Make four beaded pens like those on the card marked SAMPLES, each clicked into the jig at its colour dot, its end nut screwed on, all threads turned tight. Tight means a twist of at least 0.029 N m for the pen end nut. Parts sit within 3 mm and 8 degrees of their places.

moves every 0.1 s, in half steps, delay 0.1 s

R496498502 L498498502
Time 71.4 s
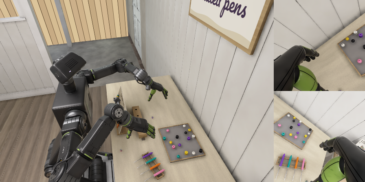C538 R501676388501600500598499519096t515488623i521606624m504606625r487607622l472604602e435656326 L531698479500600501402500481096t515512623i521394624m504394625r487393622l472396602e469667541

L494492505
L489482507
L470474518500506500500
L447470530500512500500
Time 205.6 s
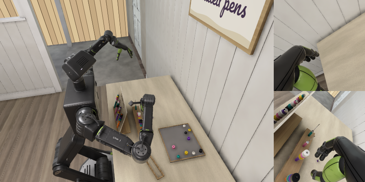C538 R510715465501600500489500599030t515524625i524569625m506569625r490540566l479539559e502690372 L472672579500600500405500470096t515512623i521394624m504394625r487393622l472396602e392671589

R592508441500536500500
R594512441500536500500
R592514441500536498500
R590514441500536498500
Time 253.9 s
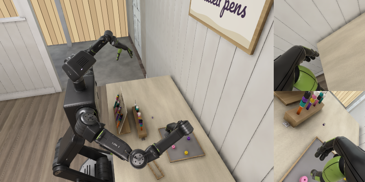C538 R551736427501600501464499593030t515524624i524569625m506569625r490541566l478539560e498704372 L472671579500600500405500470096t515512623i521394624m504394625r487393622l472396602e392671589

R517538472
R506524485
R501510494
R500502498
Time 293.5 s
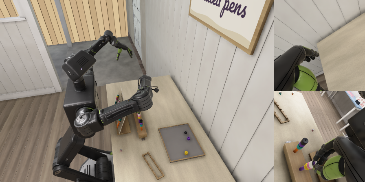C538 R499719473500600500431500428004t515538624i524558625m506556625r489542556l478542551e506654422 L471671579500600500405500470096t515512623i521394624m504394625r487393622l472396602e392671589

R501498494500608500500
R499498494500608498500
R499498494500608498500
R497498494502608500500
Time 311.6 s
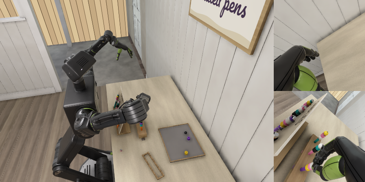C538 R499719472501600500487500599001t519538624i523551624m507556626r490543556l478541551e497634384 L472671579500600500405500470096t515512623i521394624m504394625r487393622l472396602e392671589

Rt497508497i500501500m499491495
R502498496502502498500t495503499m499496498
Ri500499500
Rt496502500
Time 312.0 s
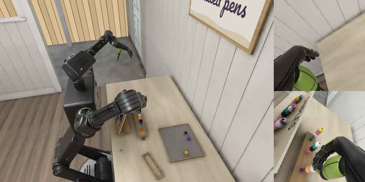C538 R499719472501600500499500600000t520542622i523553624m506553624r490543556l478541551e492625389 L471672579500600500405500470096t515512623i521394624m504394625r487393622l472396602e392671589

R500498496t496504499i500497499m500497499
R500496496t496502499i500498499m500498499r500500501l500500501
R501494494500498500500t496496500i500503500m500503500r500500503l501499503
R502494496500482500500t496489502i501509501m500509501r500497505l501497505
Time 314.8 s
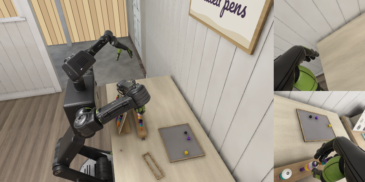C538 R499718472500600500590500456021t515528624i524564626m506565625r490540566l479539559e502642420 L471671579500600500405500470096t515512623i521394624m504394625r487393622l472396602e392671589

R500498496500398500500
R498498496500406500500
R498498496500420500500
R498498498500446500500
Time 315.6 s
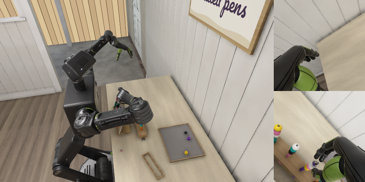C538 R499718472501600500590499544021t515528624i524564626m506565625r490540566l479539559e504644394 L472672579500600500405500470096t515512623i521394624m504394625r487393622l472396602e392671589

Rt500505500i500494500m500495500
hold
Rt500505500i500493499m500495500
Rt500505500i500493499m500495500
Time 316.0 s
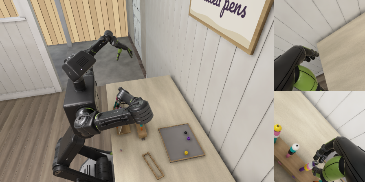C538 R499718472501600500590499544013t515532624i524559626m506561625r490540566l479539559e504644393 L472671579500600500405500470096t515512623i521394624m504394625r487393622l472396602e392671589

Rt500504500i500494500m500495500
Rt500505500i500499500m500495500
Rt500499500i500501500m500495500
Rt501502499i499498499m500499499
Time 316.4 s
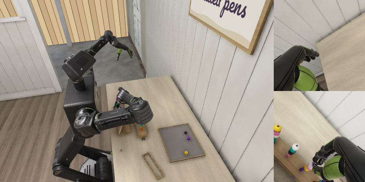C538 R499718472501600500590499543006t514535625i524556626m506556626r490540566l479539559e504644393 L472671579500600500405500470096t515512623i521394624m504394625r487393622l472396602e392671589

Rt501508497i499493498m500498498r500500499l500500499
Rt501513496i498491498m500497498r500500497l500500497
R498500498500514500500
R498500498500540500500r500500497
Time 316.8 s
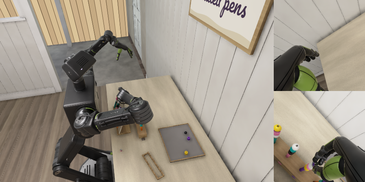C538 R499718472501600500591499542004t514536624i524555626m506555625r490540564l479539558e504644393 L472671579500600500405500470096t515512623i521394624m504394625r487393622l472396602e392671589

R498502498500568500500t502511497m499496498r500500497l501501498
R498502500500588500500t503513496i498492497m499495497l501501498e499492597
R496502500500600500500t504514496m499494497r500500497l501501498
R496502498500602500500t506514495r500500497l500500498
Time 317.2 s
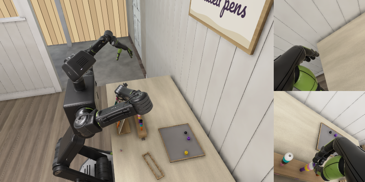C538 R499718472501600501599499490002t512537624i524553626m506555625r490540561l479540555e505643407 L471671579500600500405500470096t515512623i521394624m504394625r487393622l472396602e392671589

R498502498500602500500m500493497l500500498e492510573
R498502498500602500500r500501497l500500498e482492569
R498500498500604500500t506513496m500491496l500501498e490508553
R498500500500604500500e512550531
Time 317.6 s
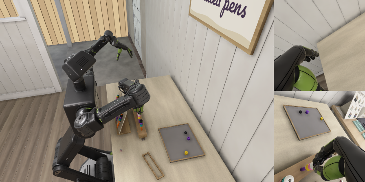C538 R499719472501600501565500424001t516538624i523550625m506558626r491541558l479540553e502643423 L472671579500600500405500470096t515512623i521394624m504394625r487393622l472396602e393671589

R500502500500602502500t500512496i500499499m500489495r499501499e520568516
R500502498500602502500t497508497i500498499l500501499
R500502498500602500500
R498500498502602500500t498510496m500493496r500501499
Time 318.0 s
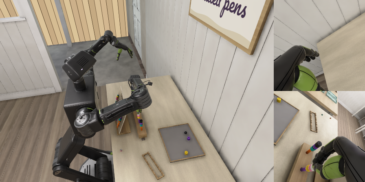C538 R499719472501600500494500400000t518541623i523550624m506555625r490542556l478542551e505653427 L472672579500600500405500470096t515512623i521394624m504394625r487393622l472396602e393671589

R498500500502602500500
R498500500502602500500
R500500502502602500500m499493497r500501500
R500500502504602500500
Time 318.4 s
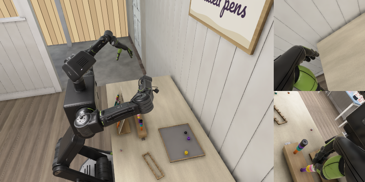C538 R499719472502600499427501432000t517542623i523551625m507556625r490542556l478542551e507656422 L472671579500600500405500470096t515512623i521394624m504394625r487393622l472396602e392671589

R502500502504602500500e508496431
R502498502504602500500
R502498502502604500500
R502498500502604500500
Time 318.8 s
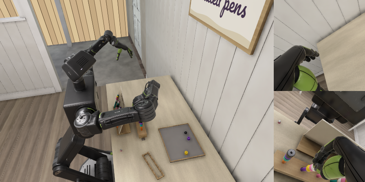C538 R499719472501600499401501510000t517542623i524551625m507555625r490543556l478542551e509656403 L472671579500600500405500470096t515512623i521394624m504394625r487393622l472396602e392671589

R502498498504604498500
R504498498504604498500
R506498497504594498500
R506496497504580498500e469448453
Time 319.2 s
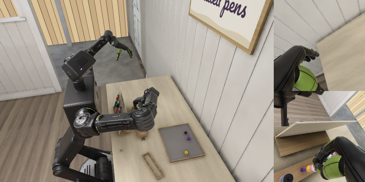C538 R499719472501600498428502569000t516543622i524551625m507555625r490543556l478542551e506652390 L471671579500600500405500470096t515512623i521394624m504394625r487393622l472396602e392671589

R506496497504556498500i498494498
R508498497502526498500
R508498497502508498500
hold
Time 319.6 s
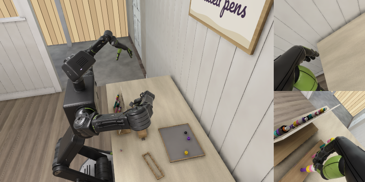C538 R499719472500600499454501589000t517543622i523552625m507555625r490543556l478542551e502644383 L471671579500600500405500470096t515512623i521394624m504394625r487393622l472396602e392671589

hold
R508496497t499506498i499496498m499495498l500500501
R510496497502494498500t499498500i500503499m499501499r500498504
R512496497502470498500t498489501i501513501m500507500r500497508l501498505
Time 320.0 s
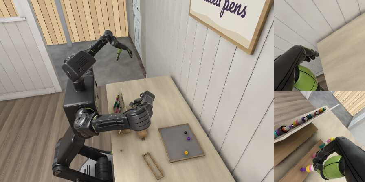C538 R499718472500600499454501589000t517542623i523552625m506556625r490543557l478542551e502644383 L471671579500600500405500470096t515512623i521394624m504394625r487393622l472396602e392671589

R510498497502442500500t498486502m500509500r500498506l501497507
R506500499502416500500t496485502i501509500m500509500
R502500500500398500500t498492501m500505500r500500502l500499504
R498498500500392500500t499498500m500501500r500500502
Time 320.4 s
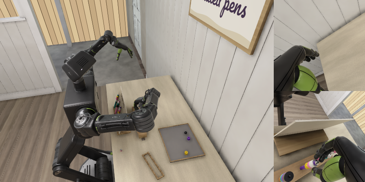C538 R501718472501600500419500558021t515529624i524564625m506565625r490541563l479539558e506651388 L472671579500600500405500470096t515512623i521394624m504394625r487393622l472396602e392671589

R496498500500392502500t500501500i500501500r500500502
R498498500500392502500r500500502
R498498500500392500500
R498498498500390500500
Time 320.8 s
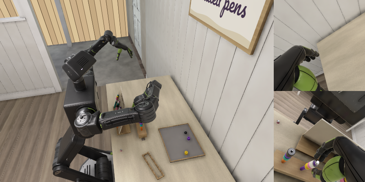C538 R501718472499600500402499482021t515529624i524565625m506565625r490540565l479539559e509658407 L471672579500600500405500470096t515512623i521394624m504394625r487393622l472396602e392671589

R498498498500390500500e488496574
R498500498500392500500e481476567
R498500498500392500500
R498498496500392500500
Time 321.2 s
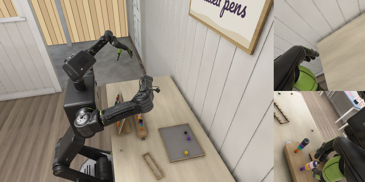C538 R500719473499600500445499416021t515529624i524565625m506565625r490540566l479539559e507656423 L472672579500600500405500470096t515512623i521394624m504394625r487393622l472396602e392671589

R498498496500392500500e496506519
R500498498500394500500
R498498498500394502500e488464503
R498496498500392500500e477424497
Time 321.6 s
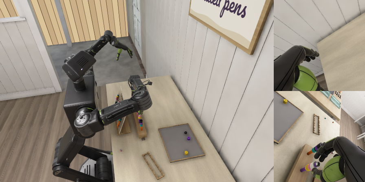C538 R500719473499600499522499403021t515529624i524565625m506565625r490540566l479539559e505656427 L472671579500600500405500470096t515512623i521394624m504394625r487393622l472396602e393671589

R496496496500396500500e478428484
R496498496500410502500
R498498496500428502500
R500498498500458500500
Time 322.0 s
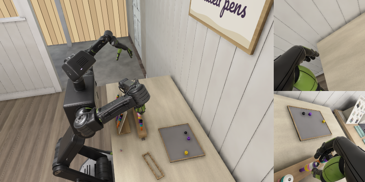C538 R500719472500600498581499442021t515529624i524565625m506565625r490540566l479539559e502643423 L471672579500600500405500470096t515512623i521394624m504394625r487393622l472396602e392671589

R500498498500486500500
hold
hold
R496498496t500505500i500496500m500496500
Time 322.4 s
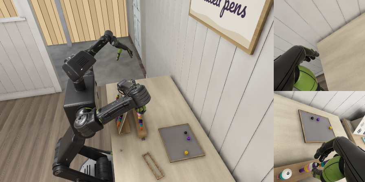C538 R500718472500600498588499452021t515529624i524565625m506565625r490540566l479539559e502642420 L472672579500600500405500470096t515512623i521394624m504394625r487393622l472396602e392671589

R493498495
Ri500496500m500496500
R496500496500504500500t500504500i500496500m500496500
R498500498500528500500t500504500i500496500m500496500
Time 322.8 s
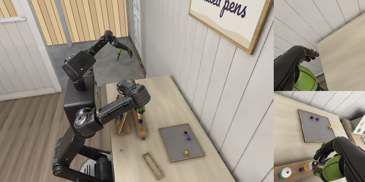C538 R499718472500600498587499452013t515533624i524561625m506561625r490540566l479539559e502642420 L472671579500600500405500470096t515512623i521394624m504394625r487393622l472396602e393671589

R500502500500556498500t500504500i500496500m500496500
R500500500500582496500t500505500i500495500m500496500e503530540
R498500498500598496500t500499500i500495500m500495500e517566528
R500500498500604498500t501505498i499499499m500498499
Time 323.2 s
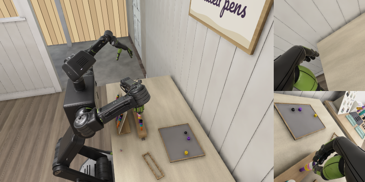C538 R499719472501600498556498417006t514536625i524557626m506557626r490540566l479539559e503646426 L471671579500600500405500470096t515512623i521394624m504394625r487393622l472396602e392671589

R502500496500606498500t502511496i498497498m500497497r500500497l500501498
R500498498500604496500t503517494i498497498m499496497l501500497e508536503
R498498496500604496500t503515495i499495498r500500497e504510496
R500498496500604498500t503513496m499493497r500500497l501501498e497476488
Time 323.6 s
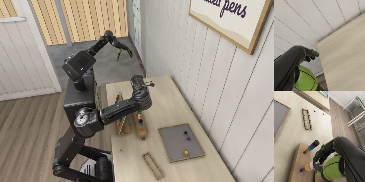C538 R499719472500600497481497402003t514539624i524556625m506557625r490540563l479539557e505656428 L472672579500600500405500470096t515512623i521394624m504394625r487393622l472396602e392671589

R502496496500606496500t504511497i498493498r500500497l501500498
R502496496502606496500i498494498l500500498
R500498496502606496500m500492496r500500497l500500498
R500498496500606496500
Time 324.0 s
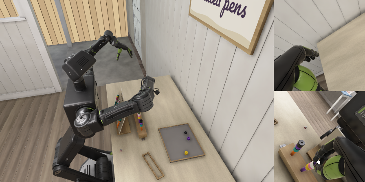C538 R500719472501600497416499445002t513539624i524556625m505557625r490540560l479540555e506654422 L472671579500600500405500470096t515512623i521394624m504394625r487393622l472396602e392671589

R499498494500604498500t505511496r500501497l500501498
R499498494502606496500
R498498496502604496500
R498498496502590498500m500492497r499501499l500501499
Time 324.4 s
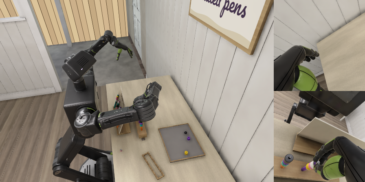C538 R500719472500600496402501521003t514539624i524556625m505557625r490541558l479541552e508653405 L472671579500600500405500470096t515512623i521394624m504394625r487393622l472396602e392671589

R498498496502570498500
R500498496502540498500
R500498498502514498500i498494498r500501499l500501499
R498498498
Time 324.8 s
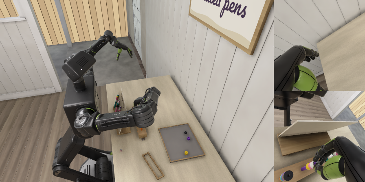C538 R500719472500600497420501560003t514539624i524556625m505557625r490542557l478541552e506649392 L471671579500600500405500470096t515512623i521394624m504394625r487393622l472396602e392671589

hold
hold
Rt503509497i499495498m500494497
R500496496t501503499i500498499m500498499
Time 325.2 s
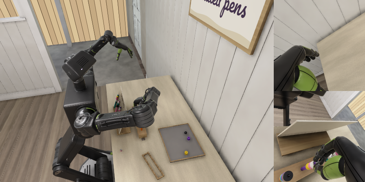C538 R500719472500600498420502560003t514539624i523556625m505557625r490542556l478542551e506649392 L472672579500600500405500470096t515512623i521394624m504394625r487393622l472396602e392671589

Rt500499500i500501500m500501500
R498496498t500497500i500503500m500503500
Rt500495500i500505500m500505500
Rt501489500i500510500m500511500r500500503l501498503
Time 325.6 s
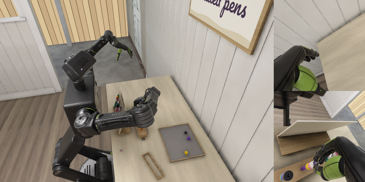C538 R500719472500600498420502560008t514536624i524559625m505559625r490542556l478542551e506649392 L472671579500600500405500470096t515512623i521394624m504394625r487393622l472396602e392671589

Rm501508500r500499504l501497504
R500492498t501494500i500505500m501504500r500500505l500499504
R500482498r500500504l500499502
R498462498r500500504l500500502
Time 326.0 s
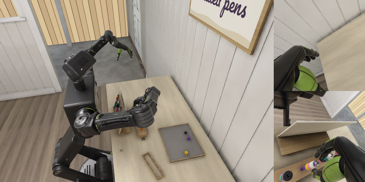C538 R500718472500600498420502560025t515527624i524567625m506567625r490542561l478540555e506648392 L472671579500600500405500470096t515512623i521394624m504394625r487393622l472396602e392671589

R498442496r500500502
R498422496r500500502l500500502
R500410498r500500502
R500414498l500500502
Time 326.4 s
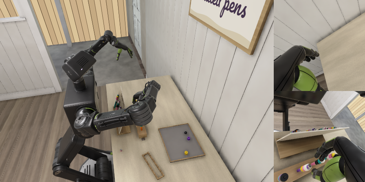C538 R500704472500600498420502560025t515527624i524567625m506567625r490542564l478540557e503643390 L472671579500600500405500470096t515512623i521394624m504394625r487393622l472396602e392671589

R498430498r500499501
R498452498r500499501
R498468498l501500501e491482505
R500484496r500499501
